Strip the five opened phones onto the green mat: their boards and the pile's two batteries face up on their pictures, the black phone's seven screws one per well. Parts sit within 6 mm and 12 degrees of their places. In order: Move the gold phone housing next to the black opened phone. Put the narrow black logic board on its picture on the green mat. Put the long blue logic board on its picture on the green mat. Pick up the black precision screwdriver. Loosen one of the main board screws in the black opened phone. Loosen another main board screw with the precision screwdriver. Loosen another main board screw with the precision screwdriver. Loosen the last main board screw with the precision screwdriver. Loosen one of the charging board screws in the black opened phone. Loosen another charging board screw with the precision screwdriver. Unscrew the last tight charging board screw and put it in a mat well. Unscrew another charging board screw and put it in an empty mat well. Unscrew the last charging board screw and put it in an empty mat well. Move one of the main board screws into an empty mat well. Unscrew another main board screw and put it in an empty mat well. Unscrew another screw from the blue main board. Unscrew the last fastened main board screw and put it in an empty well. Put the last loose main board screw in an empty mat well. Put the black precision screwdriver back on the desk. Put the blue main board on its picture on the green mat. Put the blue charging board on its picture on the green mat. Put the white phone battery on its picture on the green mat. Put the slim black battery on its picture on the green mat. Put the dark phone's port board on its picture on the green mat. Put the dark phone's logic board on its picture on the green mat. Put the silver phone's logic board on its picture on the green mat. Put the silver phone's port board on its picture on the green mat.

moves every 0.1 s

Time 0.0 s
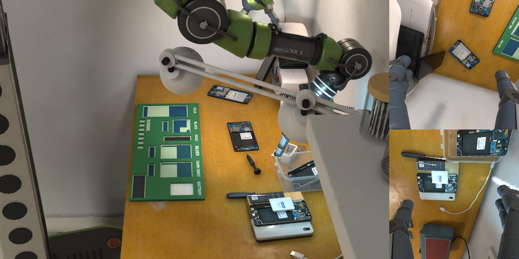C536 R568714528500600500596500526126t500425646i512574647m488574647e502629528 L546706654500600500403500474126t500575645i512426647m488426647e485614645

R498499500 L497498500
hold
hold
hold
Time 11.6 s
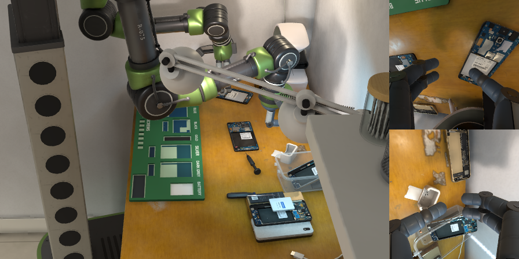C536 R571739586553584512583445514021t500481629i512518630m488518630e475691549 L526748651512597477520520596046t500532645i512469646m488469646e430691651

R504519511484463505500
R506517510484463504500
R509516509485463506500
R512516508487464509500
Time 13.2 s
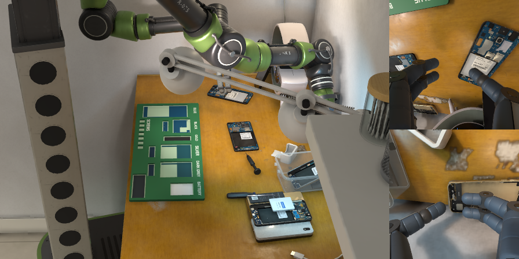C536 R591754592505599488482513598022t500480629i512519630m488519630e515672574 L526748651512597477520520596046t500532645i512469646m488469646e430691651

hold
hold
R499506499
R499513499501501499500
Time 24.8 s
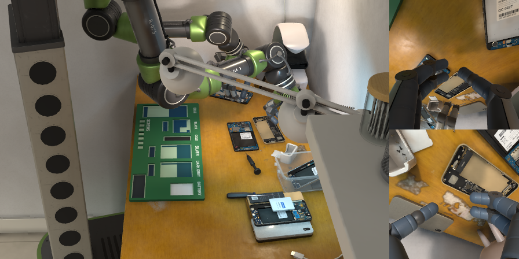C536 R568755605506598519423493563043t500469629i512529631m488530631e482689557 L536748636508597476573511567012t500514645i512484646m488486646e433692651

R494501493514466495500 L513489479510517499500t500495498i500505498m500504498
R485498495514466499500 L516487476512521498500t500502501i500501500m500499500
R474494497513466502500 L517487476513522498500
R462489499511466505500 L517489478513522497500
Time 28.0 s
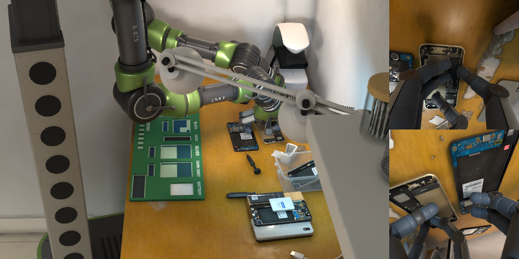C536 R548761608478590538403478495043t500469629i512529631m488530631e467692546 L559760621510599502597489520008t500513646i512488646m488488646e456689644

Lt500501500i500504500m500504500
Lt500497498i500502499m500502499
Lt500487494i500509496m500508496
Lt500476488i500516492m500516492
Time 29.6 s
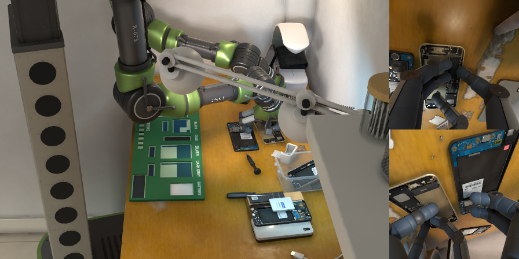C536 R548761608478590538402478495043t500469629i512529631m488530631e467692546 L559760621510599502597490520008t500513645i512488646m488488646e456689644

hold
hold
hold
hold
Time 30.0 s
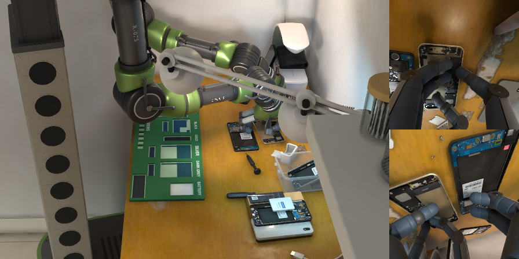C536 R548761608478590538402478495043t500469629i512529631m488530631e467692546 L559760621510599502597490520006t500512645i512489646m488489646e456689644

hold
hold
hold
hold
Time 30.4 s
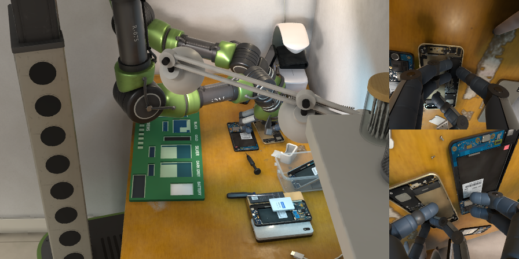C536 R548761608478590538402478495043t500469629i512529631m488530631e467692546 L559760621510599502597490520006t500512645i512489646m488489646e456689644

hold
hold
hold
hold
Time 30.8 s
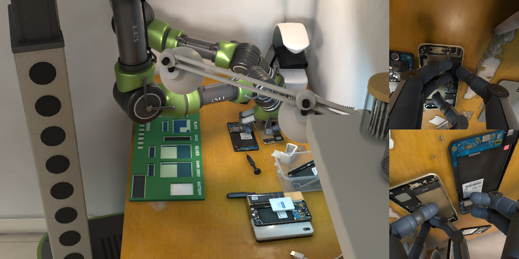C536 R548761608478590538402478495043t500469629i512529631m488530631e467692546 L559760621510599502597490520006t500512645i512489646m488489646e456689644

hold
hold
hold
hold
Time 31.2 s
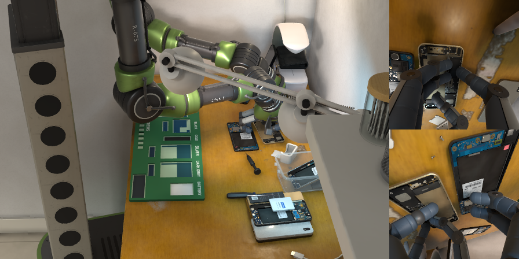C536 R548761608478590538402478495043t500469629i512529631m488530631e467692546 L559760621510599502597490520006t500512645i512489646m488489646e456689644

hold
hold
hold
hold
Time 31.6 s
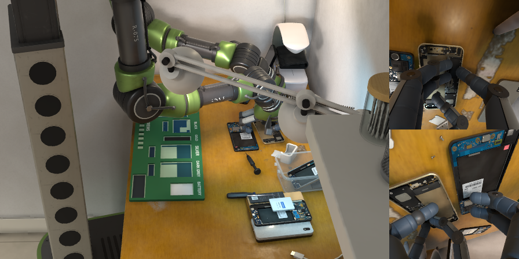C536 R548761608478590538402478495043t500469629i512529631m488530631e467692546 L559760621510599502597490520006t500512645i512489646m488489646e456689644

hold
hold
hold
hold
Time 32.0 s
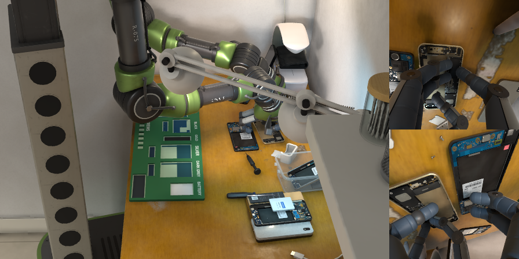C536 R548761608478590538402478495043t500469629i512529631m488530631e467692546 L559760621510599502597490520006t500512645i512489646m488489646e456689644

hold
hold
hold
hold
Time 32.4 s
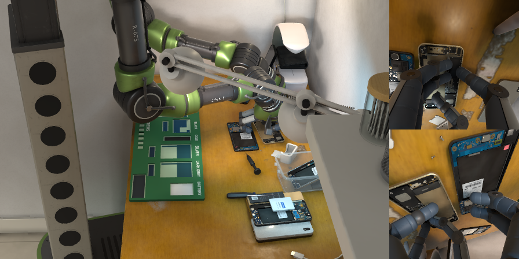C536 R548761608478590538402478495043t500469629i512529631m488530631e467692546 L559760621510599502597490520006t500512645i512489646m488489646e456689644

hold
hold
hold
hold
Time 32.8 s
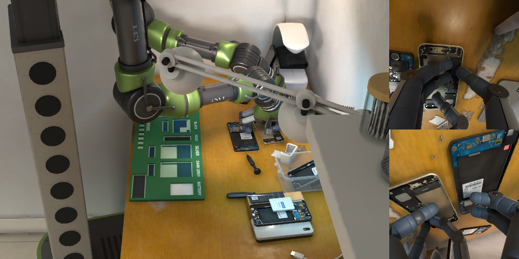C536 R548761608478590538402478495043t500469629i512529631m488530631e467692546 L559760621510599502597490520006t500512645i512489646m488489646e456689644

hold
hold
R499503500
R499506500
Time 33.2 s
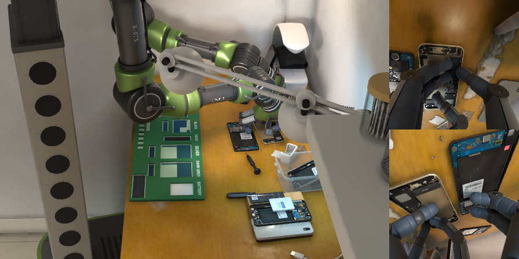C536 R548762608478590538402478495043t500469629i512529631m488530631e467692546 L559760621510599502597490520006t500512645i512489646m488489646e456689644

R499508500
R499508500
R498508500 L500499501
Rt500497502 L500498501
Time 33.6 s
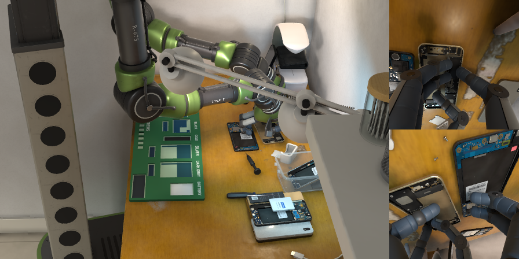C536 R548763608479590538402480495041t500472627i512529631m488530631e468691546 L559760621510599502597490520006t500512645i512489646m488489646e456689644

R497506499500500501500 L500496501
Rt500495503 L500495500
Rt500494504
Rt500493504
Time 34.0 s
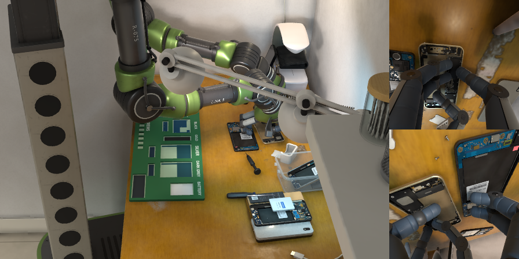C536 R548763608480590539402480495040t500473627i512529631m488530631e468692546 L559759621510600502598490520006t500512645i512489646m488489646e456689644

Rt500492505
Rt500491505
Rt500490505
Lt500486492i500513494m500512494
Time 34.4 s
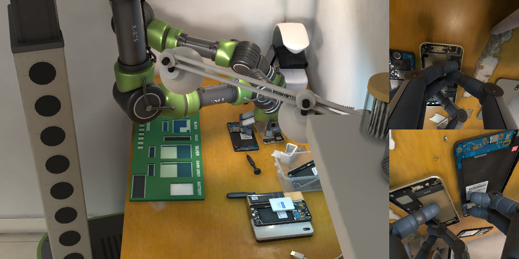C536 R548763608480590539402480495041t500472628i512529631m488530631e467691546 L559759621510599502597490520000t500498638i512498642m488497642e456689644

Rt500490505 Lt500494497i500507497m500507497
Rt500490505 Lt500514507i500490505m500490505
Rt500489505 Lt500525506i500480504m500481504
Lt500531505i500474503m500474503
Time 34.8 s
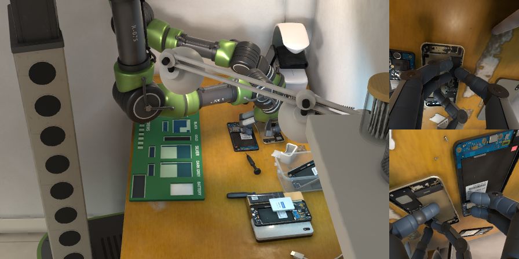C536 R548762608480590539402481495042t500471629i512529631m488530631e467692546 L559759621510599502597490520013t500515644i512485646m488485646e456689644

Rt500488504 Lt500531502i500472501m500472501
hold
Lt500510500
Rt500488504
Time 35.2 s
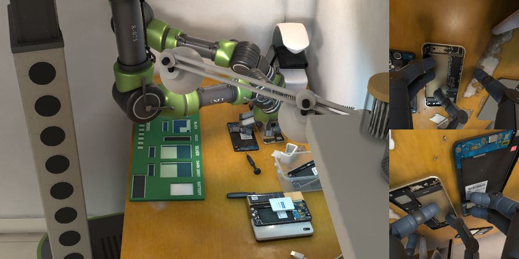C536 R548762608480590539402481495043t500470629i512529631m488530631e467692546 L559759621510599502597490520060t500539645i512463647m488462647e456689644

Li500499500m500499500
hold
R497506499t500488505 L500498500
R497504499 L500496500
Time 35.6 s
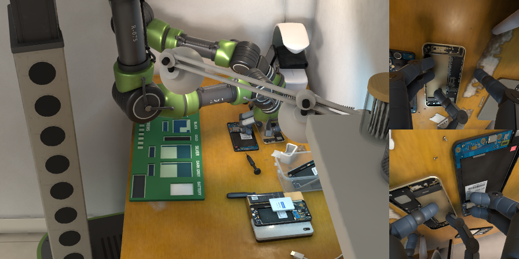C536 R548762608480590539402481495043t500469629i512529631m488530631e467692546 L559758621510599502597490520061t500539645i512462647m488462647e456689644

R497499499 L500492500
R498495500t500488504 L500488500
R499488500t500490503 L500483500
R499483500 L499479500
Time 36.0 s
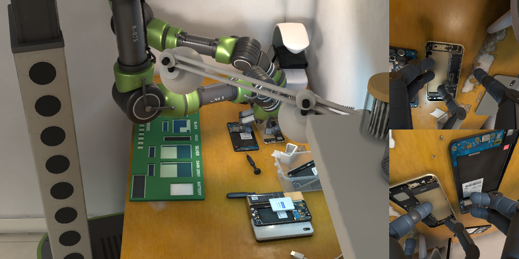C536 R548760608479590538402479495054t500459633i512529631m488530631e467692546 L559754621510599502597490520061t500539645i512462647m488462647e455689644

R499483500t500502499 L499482500
R498489500t500509497 L498489500
Rt500509497
Rt500506497
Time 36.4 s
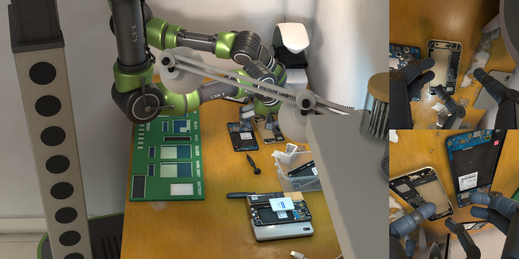C536 R547756608478590538402479495046t500467631i512529631m488530631e466692546 L559751621510599502597490520061t500540645i512462647m488462647e455689644

hold
Rt500502499
R500498499t500501500 L498496500500499500500
R502496495501500499500 L494485498501495500500
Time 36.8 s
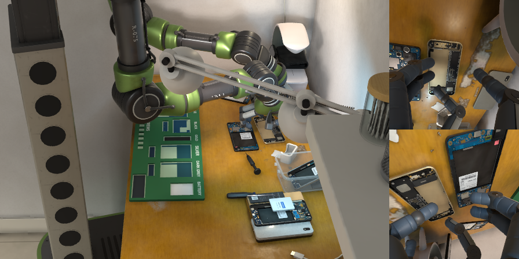C536 R548756608478590538402478495044t500469629i512529631m488530631e466692546 L559750621510599502597490520061t500540645i512462647m488462647e455689644

R505493491502500499500 L489471495501489501500
R507490486503501499500 L483456491502483502500
R509487483503501498500 L480447488502478503500
R510486481503501498500 L479443487503474504500
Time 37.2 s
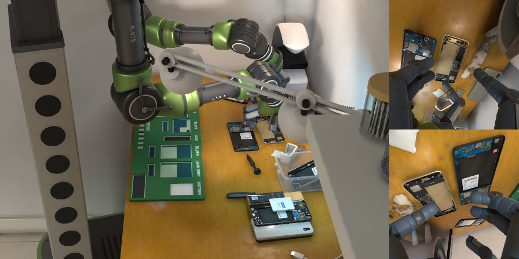C536 R550753603480589541402480495044t500469629i512529631m488530631e465692545 L554736618507600506592491539061t500540645i512462647m488462647e454689643

R511486481504500498500 L481447488503469505500
R511486481504500498500 L487461490502465505500
R511486481504501498500 L494479492500463504500
R511486481504501498500 L501499495499462502500
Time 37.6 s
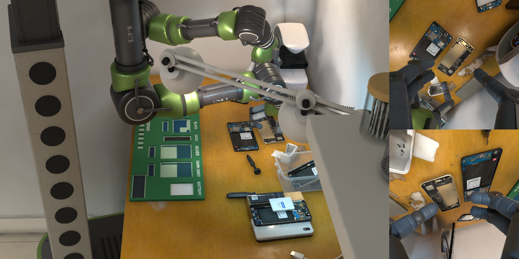C536 R555748596482587546402483495044t500469629i512529631m488530631e465692545 L549724615500600508570494572061t500540645i512462647m488462647e461687638

R511486481503501498500 L507515498498462501500
R511485481503500498500 L512530501497461499500
R511485481503500498500 L516541503497462498500
R511486481504501498500 L520550504497462498500
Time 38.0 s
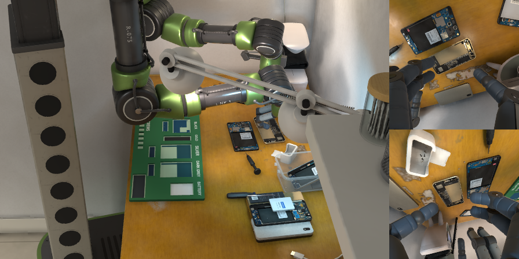C536 R559743590484586549401485495044t500469629i512529631m488530631e465692545 L554735615497600504531497595061t500540645i512462647m488462647e470683634

R510487482504501498500 L521552505497465498500
R508489485 L518545504498471498500
R506492489502500499500 L512533504499479498500
L506518502
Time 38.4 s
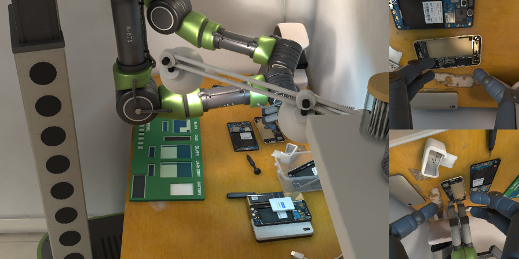C536 R562740585486584552401487495044t500469629i512529631m488530631e466692545 L560749616498600502499498600061t500540645i512462647m488462647e482676631

R500497498 L501507502500495499500
L499501501
hold
hold
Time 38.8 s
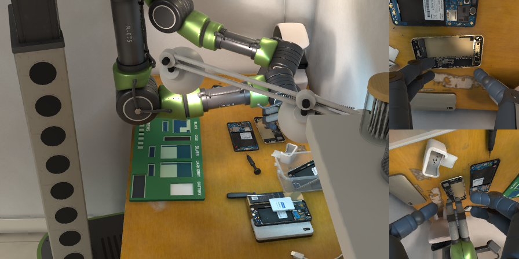C536 R562740585486584553401487495044t500469629i512529631m488530631e466692545 L560750616499600502496498600061t500540645i512462647m488462647e484675630

hold
hold
hold
hold
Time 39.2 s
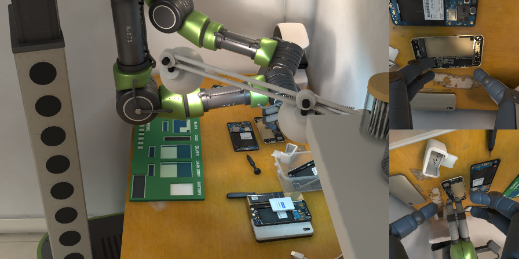C536 R562740585486584553401487495044t500469629i512529631m488530631e466692545 L560751616499600502496498600061t500540645i512462647m488462647e484675630

hold
L498506501
L499513501499500499500
L499518501
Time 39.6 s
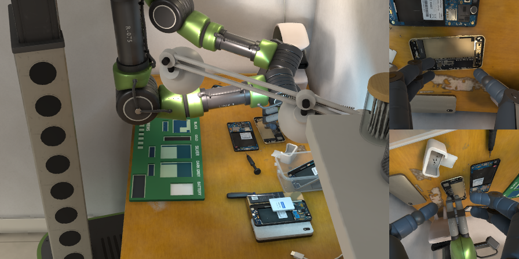C536 R562740585486584553401487495044t500469629i512529631m488530631e466692545 L560753616499600501497499600061t500540645i512462647m488462647e484675630

R499499501 L499518501
L498514501
L499510501
L499507500
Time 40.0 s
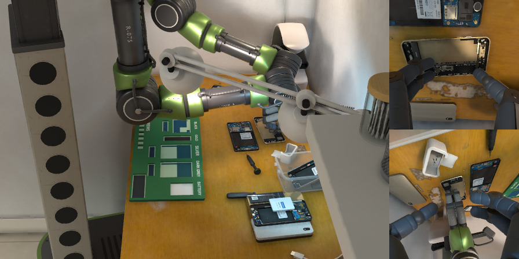C536 R562740585486584553401487495044t500469629i512529631m488530631e466692545 L560758617499600501496499600061t500540645i512462647m488462647e486674630

L499506500
hold
hold
L499500501
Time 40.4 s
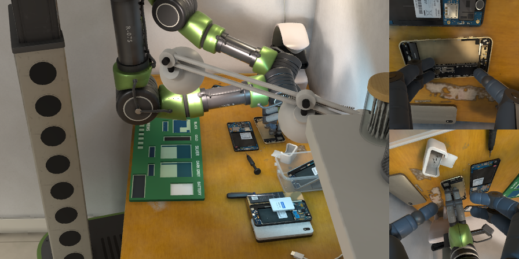C536 R562739585486584553401487495044t500469629i512529631m488530631e466692545 L560760616500600501497499600061t500540645i512462647m488462647e486673629

hold
hold
Lt500496500i500504500m500504500
Lt500495500i500505500m500505500
